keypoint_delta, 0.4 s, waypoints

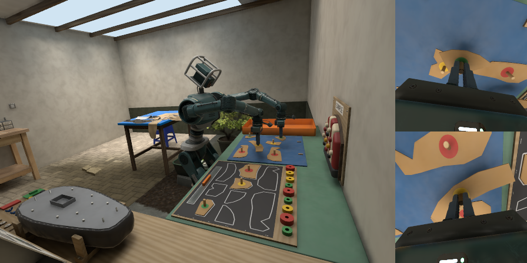R 374 464 1321, -1 100 -1, -45 -1 -89, 10. L 578 464 1436, -1 100 0, -42 -1 -91, 10. Base. Camera 559, -3 25 97, 100 10 0

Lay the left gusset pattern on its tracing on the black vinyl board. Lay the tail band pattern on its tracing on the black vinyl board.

R499500500496499491505499509 L499500500505499509497499490 B489448413
